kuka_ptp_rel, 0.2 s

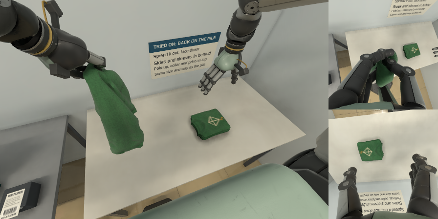R joints -22 136 20 111 -63 35 47, 473 -382 491, 0 0 -100, 0 100 0, 126, tips 0 -75 145, 23 74 147, 0 74 147, -23 74 147. L joints 146 37 -106 127 -61 11 -97, 501 57 639, 56 -28 -78, -30 -95 13, 0, tips 0 4 141, 23 14 139, 0 -10 150, -23 10 141. Torso joints 934. Base. Head -18 50. Camera 128 -25 856, 61 -20 -77, -31 -95 0

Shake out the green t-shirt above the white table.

R: PTP_REL {A1 -0.11, A2 0.03, A3 0.01, A4 -0.07, A5 0.05, A6 -0.01, A7 0.00}
L: PTP_REL {A1 0.53, A2 1.57, A3 0.90, A4 0.39, A5 1.96, A6 -2.28, A7 -4.76}
L: GRIP(0.5)
